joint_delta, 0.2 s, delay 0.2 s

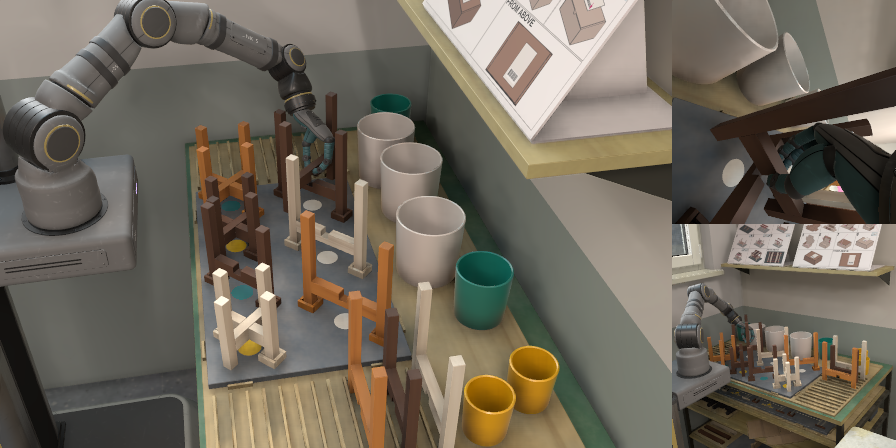R joints -39 53 -17 73 -30 66 82, 534 118 113, -27 -24 -93, 68 -73 -1, 11, tips 12 27 104, 20 51 105, 5 51 105. Torso joints 588. Base. Camera 326 -1174 929, 16 79 -59, 98 -20 -1

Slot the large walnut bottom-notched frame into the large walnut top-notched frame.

R499514500490499502503489t502519493i498490496m500491496 B500500500
